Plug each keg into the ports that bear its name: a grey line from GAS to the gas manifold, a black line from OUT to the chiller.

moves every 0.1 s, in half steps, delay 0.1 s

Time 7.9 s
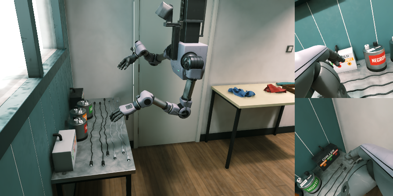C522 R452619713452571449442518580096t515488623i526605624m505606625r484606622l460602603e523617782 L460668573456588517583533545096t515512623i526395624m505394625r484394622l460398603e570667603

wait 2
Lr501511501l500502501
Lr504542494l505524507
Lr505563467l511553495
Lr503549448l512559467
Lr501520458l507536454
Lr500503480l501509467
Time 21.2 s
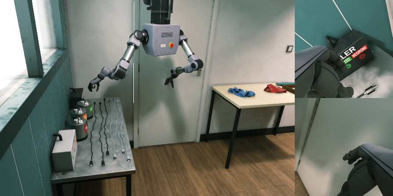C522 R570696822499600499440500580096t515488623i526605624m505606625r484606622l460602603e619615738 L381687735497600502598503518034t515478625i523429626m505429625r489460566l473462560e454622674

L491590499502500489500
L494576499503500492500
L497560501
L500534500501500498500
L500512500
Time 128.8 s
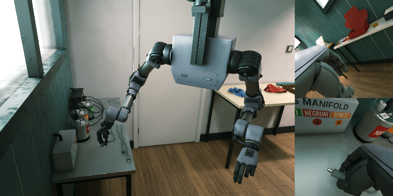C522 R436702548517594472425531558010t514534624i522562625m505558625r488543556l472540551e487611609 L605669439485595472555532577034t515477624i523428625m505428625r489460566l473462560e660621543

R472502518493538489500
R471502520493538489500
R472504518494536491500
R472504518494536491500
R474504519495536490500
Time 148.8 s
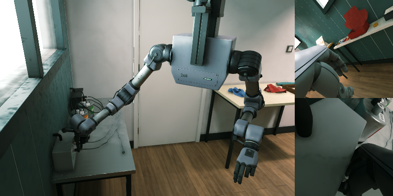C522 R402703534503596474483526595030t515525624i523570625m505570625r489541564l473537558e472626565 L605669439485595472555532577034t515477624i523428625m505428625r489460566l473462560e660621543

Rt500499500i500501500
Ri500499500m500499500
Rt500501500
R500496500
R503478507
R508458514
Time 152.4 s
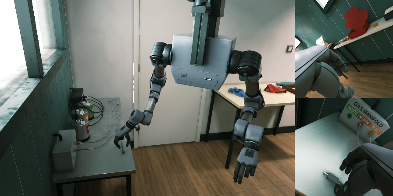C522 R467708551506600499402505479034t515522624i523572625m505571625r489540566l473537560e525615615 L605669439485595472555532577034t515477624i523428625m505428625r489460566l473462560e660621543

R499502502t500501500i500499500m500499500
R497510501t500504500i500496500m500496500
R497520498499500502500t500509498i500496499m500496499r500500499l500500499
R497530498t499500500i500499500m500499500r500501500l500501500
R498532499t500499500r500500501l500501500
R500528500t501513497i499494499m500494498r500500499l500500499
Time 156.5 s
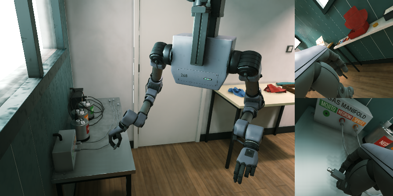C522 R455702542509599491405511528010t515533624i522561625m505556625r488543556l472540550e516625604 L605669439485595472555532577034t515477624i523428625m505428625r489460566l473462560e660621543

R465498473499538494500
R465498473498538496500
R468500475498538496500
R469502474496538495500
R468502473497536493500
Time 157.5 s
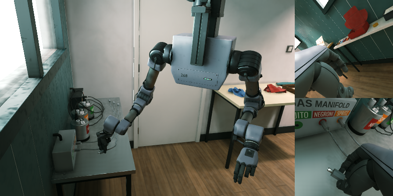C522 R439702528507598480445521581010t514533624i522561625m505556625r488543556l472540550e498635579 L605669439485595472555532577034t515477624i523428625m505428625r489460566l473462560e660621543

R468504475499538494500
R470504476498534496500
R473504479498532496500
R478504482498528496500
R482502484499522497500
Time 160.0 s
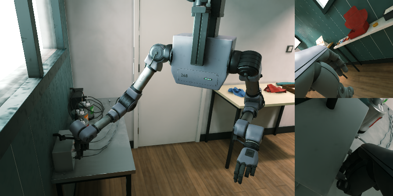C522 R407703515503597474483526595010t514533624i522561625m505557625r488543556l472540550e475630549 L606669439485595472555532577034t515477624i523428625m505428625r489460566l473462560e660621543

hold
R485492493t505533485i498481493m500484492
R478490491t506537482i498479492m500482490
R472488488500500504500t506538481m500481490
R472488488499500506500i498478491
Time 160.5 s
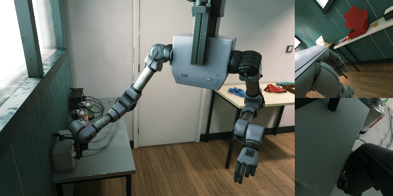C522 R406703515503597474484526595010t513534624i522561626m505557625r488543556l472540550e475629548 L606669439485595472555532577034t515477624i523428625m505428625r489460566l473462560e660621543

R469486485t507538480i498477490m500480489
R463482484496498507500
R459478482
R455478481
hold
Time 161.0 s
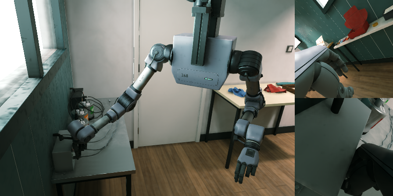C522 R404703515502597474484526595010t513535624i522562626m505558626r488543556l472540550e473628546 L607669439485595472555531577034t515477624i523428625m505428625r489460566l473462560e660621543

R463478484
R474484489
R487492494498500503500
R497496498500500500500
R503500502
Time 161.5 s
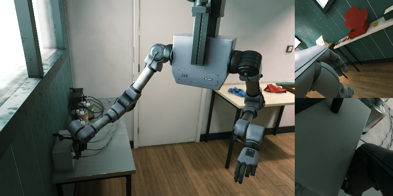C522 R405703515502597474484526595010t513535624i522561626m505557626r488543556l472540550e474629547 L606669439485595472555532577034t515477624i523428625m505428625r489460566l473462560e660621543

R506500501500498500500
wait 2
Rt506538481i498477491
Rt504527488i499484494m500487493r500499502l500499502
Rt502506497i500499498m500502498r500498506l501498505
Rt501490500i501509499m500513499r500497507
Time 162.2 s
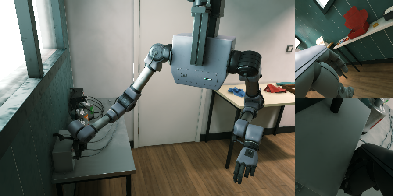C522 R405703515502597474484526595011t514534624i522562626m505558625r488541558l473539553e475629548 L605669439485595472555532577034t515477624i523428625m505428625r489460566l473462560e660621543

R503502502t501487501i501510500m500514500r500498507l500499505
Rt500486501i501509500m500512501r500500505l500499505
Rt500494500i500503500m500504500
Rt500499500
Rt500501500m500499500
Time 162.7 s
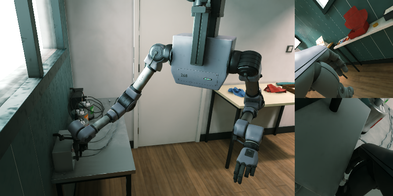C522 R405703515502597474484526595035t515521624i523572625m505572625r489540566l473537560e475629548 L605669439485595472555532577034t515477624i523428625m505428625r489460566l473462560e660621543

Rt500501500
R501496498t500501500
R510478499500498500500
R519458500497494501500
R535448496496482500500
R549452490493470496500
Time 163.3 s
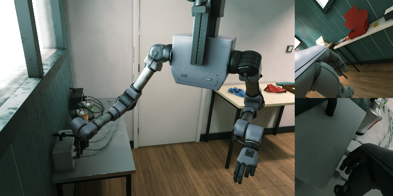C522 R409696515503596473478527594034t515522624i523572625m505571625r489540566l473537560e476630556 L605669439485595472555532577034t515477624i523428625m505428625r489460566l473462560e660621543

R555466487492464495500
R553476486493462496500
R551484487493462496500
R549488486490462496500
R546490486490462496500
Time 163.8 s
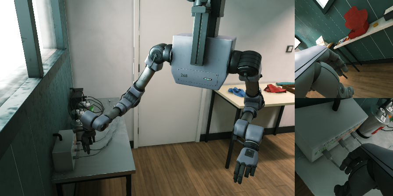C522 R423690511516594470450534580034t515522624i523572625m505571625r489540566l473537560e482631569 L605669439485595472555532577034t515477624i523428625m505428625r489460566l473462560e660621543

R546490486492462497500
R546492486492462497500
R545494488492462497500
R544494490491462499500
R545494488491462499500
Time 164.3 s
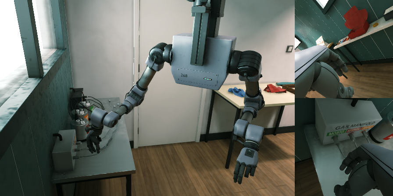C522 R435687508528592471427540556034t515522624i523572625m505571625r489540566l473537560e488632576 L605669439485595472555532577034t515477624i523428625m505428625r489460566l473462560e660621543

R544494490491462499500
R542494489490462501500
R540494492492462502500
R542494493492462502500
R543494491491464504500
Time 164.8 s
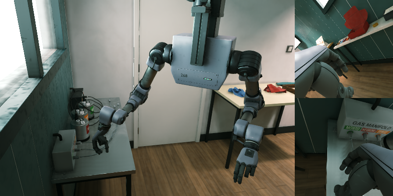C522 R447686506536590475413542525034t515522624i523572625m505571625r489540566l473537560e494632583 L605669439485595472555532577034t515477624i523428625m505428625r489460566l473462560e660621543

R540494492491464504500
R539494494491464504500
R536494494490464505500
R538494496489464507500
R538494496490464508500
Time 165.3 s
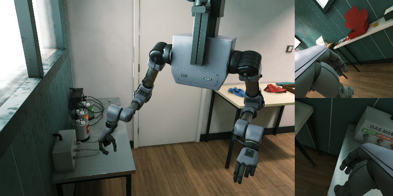C522 R457684504539590480408538492034t515522624i523572625m505571625r489540566l473537560e501632589 L605669439485595472555532577034t515477624i523428625m505428625r489460566l473462560e660621543

R535492496490464508500
R534492495489464510500
R533492497490464513500
R533490497490466513500
R533490497489466514500
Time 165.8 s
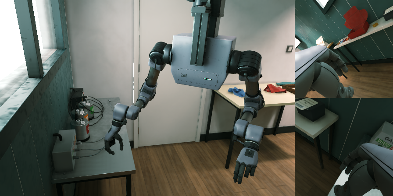C522 R466682503536592484412527460034t515522624i523572625m505571625r489540566l473537560e508630595 L605669439485595472555532577034t515477624i523428625m505428625r489460566l473462560e660621543

R530490497489466514500
R527488498489468517500
R526488500489468517500
R526488500488468519500
R522486499490470520500
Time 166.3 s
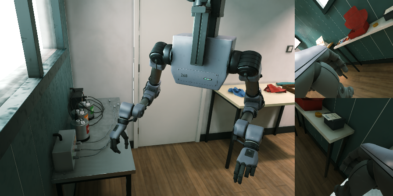C522 R473679503526595484426509434034t515522624i523572625m505571625r489540566l473537560e515628600 L605669439485595472555532577034t515477624i523428625m505428625r489460566l473462560e660621543

R522486499489470521500
R522484499490472524500
R518484502490474524500
R516484501490474524500
R513484501490474527500
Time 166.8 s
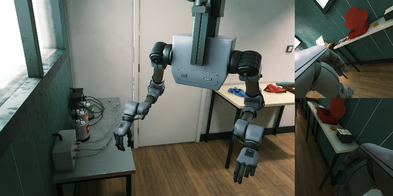C522 R477675503509598480445488417034t515522624i523572625m505571625r489540566l473537560e523625605 L605669439485595472555532577034t515477624i523428625m505428625r489460566l473462560e660621543

R513482501490476527500
R513480501490478527500
R510482504491480525500
R507484504492484524500
R505486503495488520500
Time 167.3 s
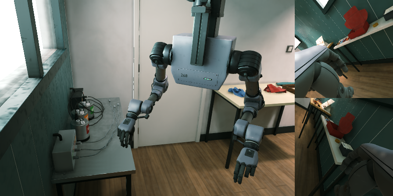C522 R479670503490596473466471410034t515522624i523572625m505571625r489540566l473537560e529621609 L605669439485595472555532577034t515477624i523428625m505428625r489460566l473462560e660621543

R504492500497494512500
hold
R500500500
hold
hold
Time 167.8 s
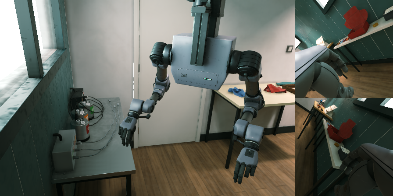C522 R479669503486595471470468410034t515522624i523572625m505571625r489540566l473537560e531621609 L605669439485595472555532577034t515477624i523428625m505428625r489460566l473462560e660621543

B499498497
B499496493
B499493487
B499491482
B498488476
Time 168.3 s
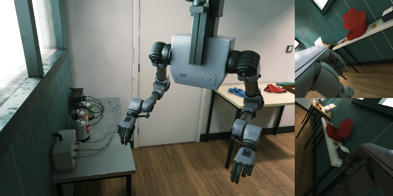C522 R476669508485595472467468411034t515522624i523572625m505571625r489540566l473537560e532621612 L600669439484595472558532575034t515477624i523428625m505428625r489460566l473462560e658621542

B498485471
B498483465
B497480460
B496478456
B496475451
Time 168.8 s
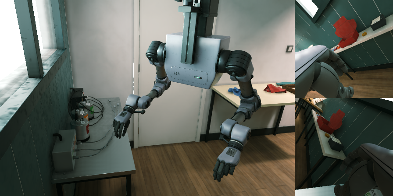C522 R466669527482595474456468416034t515522624i523572625m505571625r489540566l473537560e535620623 L580669443481595475567532567034t515477624i523428625m505428625r489460566l473462560e651621537

B496473446
B495471442
B494469437
B494467433
B494465431
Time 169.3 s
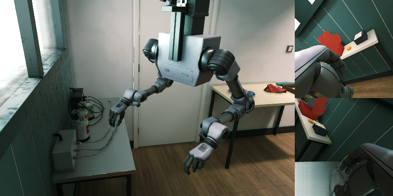C522 R455669560477595478439468427034t515522624i523572625m505571625r489540566l473537560e542620639 L548669454476595479580532551034t515477624i523428625m505428625r489460566l473462560e637621531

B494463428
B493462423
B492460419
B492459416
B492458417
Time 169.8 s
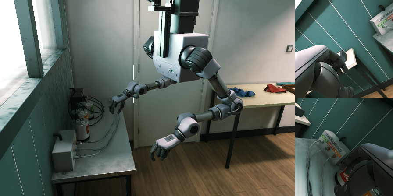C522 R451669606472595486421468447034t515522624i523572625m505571625r489540566l473537560e557620658 L511669478471595487591532527034t515477624i523428625m505428625r489460566l473462560e618621527

B492458415
B491456413
B491456411
B491455410
B491455408
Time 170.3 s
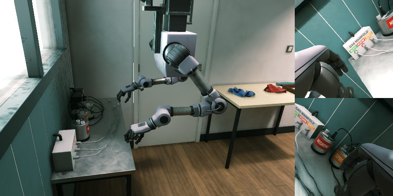C522 R462669656468595495409468474034t515522624i523572625m505571625r489540566l473537560e579620673 L480669516468595496595532498034t515477624i523428625m505428625r489460566l473462560e597621530

B491454407
B491455410
B491455410
B491455409
B491455410
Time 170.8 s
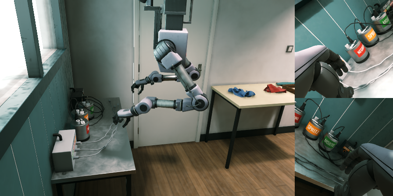C522 R490669703469595506405468505034t515522624i523572625m505571625r489540566l473537560e605620681 L461669564469595507589532467034t515477624i523428625m505428625r489460566l473462560e576621539

B491457413
B491457414
B492458416
B493460419
B493461421
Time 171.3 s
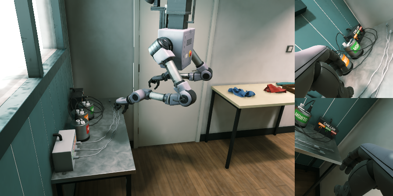C522 R528669736472595515411468533034t515522624i523572625m505571625r489540566l473537560e631620680 L459669612472595516575532442034t515477624i523428625m505428625r489460566l473462560e561621554

B493462424
B493463426
B494466432
B494468435
B495470439
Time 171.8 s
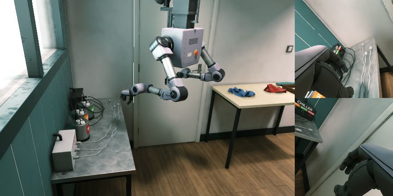C522 R566669754476595522423468555034t515522624i523572625m505571625r489540566l473537560e652620673 L468669652477595522558532425034t515477624i523428625m505428625r489460566l473462560e552621569

B495472444
B496474448
B496476452
B497478457
B497481462
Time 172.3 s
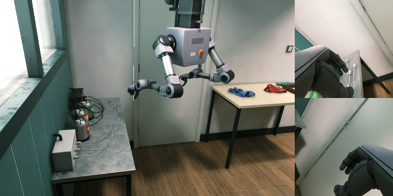C522 R596669760481595526434468568034t515522624i523572625m505571625r489540566l473537560e666620665 L481669678482595526543532416034t515477624i523428625m505428625r489460566l473462560e548621581

B498484468
B498486473
B498489478
B499491483
B500495489
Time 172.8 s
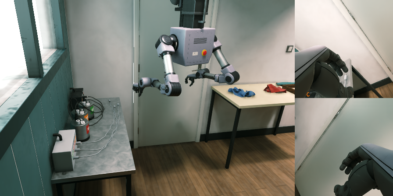C522 R611669761483595527440468574034t515522624i523572625m505571625r489540566l473537560e672620660 L489669690484595528535532412034t515477624i523428625m505428625r489460566l473462560e547621587

B500497495
hold
hold
hold
hold
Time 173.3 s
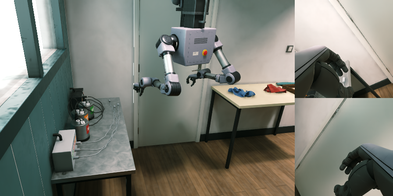C522 R613669761484595527441468574034t515522624i523572625m505571625r489540566l473537560e672620660 L490669691485595528534532412034t515477624i523428625m505428625r489460566l473462560e547621588

hold
L482524510494490494500
L462550519491480487500
L450564528488474485500
L448562527488472485500
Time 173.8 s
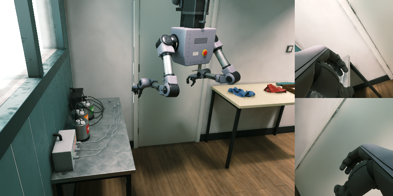C522 R613669761484595527441468574034t515522624i523572625m505571625r489540566l473537560e672621660 L484677694489597522546525415034t515477624i523428625m505428625r489460566l473462560e544627596

L446558530488468485500
L445552532490466486500
L447544533491466487500
L448540534491468487500
L450534535490468489500
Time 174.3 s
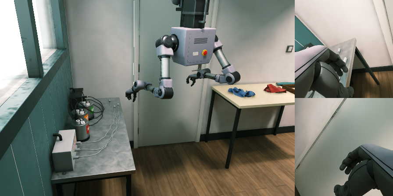C522 R613669761484595527441468574034t515522624i523572625m505571625r489540566l473537560e672621660 L470691702497599511571510430034t515477624i523428625m505428625r489460566l473462560e536637614

L449530537492466490500
L451526538494464491500
L452520536494464491500
L452514539494464491500
L454510540494464494500
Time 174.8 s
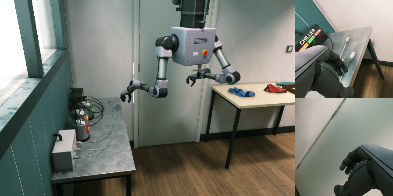C522 R613669761484595527441468574034t515522624i523572625m505571625r489540566l473537560e672621660 L458697711504600505589499455034t515477624i523428625m505428625r489460566l473462560e528642633

L453506541494464494500
L456500541495466497500
L456494541497464498500
L460494541497464498500
L460496541496464500500
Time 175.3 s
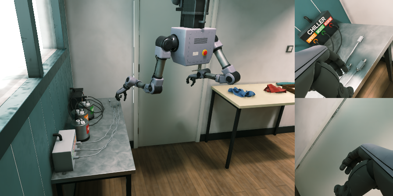C522 R613669761484595527441468574034t515522624i523572625m505571625r489540566l473537560e672621660 L446697721507600503599494486034t515477624i523428625m505428625r489460566l473462560e520641653

L460502541496464502500
L464520539496466502500
L470536533498472503500
L483548520499482502500
L495550508
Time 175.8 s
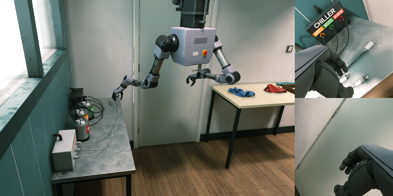C522 R613669761484595528441468574034t515522624i523572625m505571625r489540566l473537560e672621660 L438703730505600502599495512034t515477624i523428625m505428625r489460566l473462560e513636671

L500534500500498500500
hold
hold
L500500500
L500502500t500499500i500501500m500501500
L501512498t500496500i500504500m500504500
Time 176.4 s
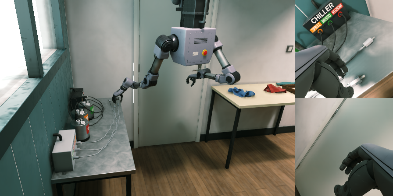C522 R613669761484595527441468574034t515522624i523572625m505571625r489540566l473537560e672621660 L438708730505600502599495513034t515477624i523428625m505428625r489460566l473462560e512635673

L499522497m500504500
L499532497t500491498i500504499m500504499r500500499l500500499
L498534499t499500500i500501500m500501500r500499500l500501500
L500530500t500494499i500503500m500503500r500500499l500500499
L500520500t501484495i499508498m500508497r500500497l500500498
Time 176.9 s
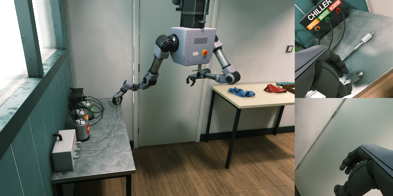C522 R613669761484595527441468574034t515522624i523572625m505571625r489540566l473537560e672621660 L438714730505600502599495513024t515471624i522433625m505433625r489460566l473463559e510633676

Lt500501500i500499500m500500501r500501500l500500501
L504508498t500508502i500497501m500496502l500500501
L504506498t500510503i500497501m500493503r500500502
Lt500505501
Lt500501500m500496501
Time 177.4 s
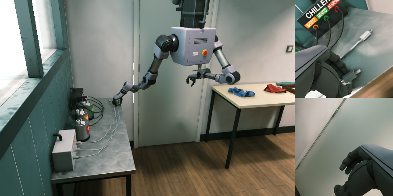C522 R613669761484595527441468574034t515522624i523572625m505571625r489540566l473537560e672620660 L438716730504600502599496513025t515474625i522434625m505434625r489460566l473463559e510633676

Lt500495500i500501501m500500501
Lt500494500i500504500m500504500
Lt500494500i500505500
Lt500495500i499506500m500505500
Lt500495500m500505500
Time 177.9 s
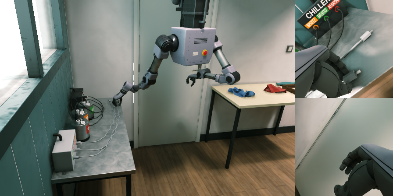C522 R613669761484595527441468574034t515522624i523572625m505571625r489540566l473537560e672621660 L437716730504600503599496513017t515469625i522436626m505438625r489460566l473463559e510633676

Lt500500499i500500499m500505500
Li500500499m500505500
Lt501491498i499506499m500502499
Lt502479494i499512497m500505497r500500498l500500498
Lt503470488i499516495m500510494r500500497
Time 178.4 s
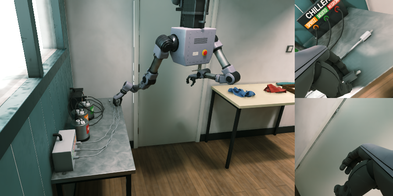C522 R613669761484595527441468574034t515522624i523572625m505571625r489540566l473537560e672621660 L437716730504600503599496513013t515468624i522438626m505442625r489460566l473462559e510633676

Lt504469487i499518494m500513493r500500497l500500497
Lr500500497
Lr500500497l500500498
Lr500500497l500500498
L504506498
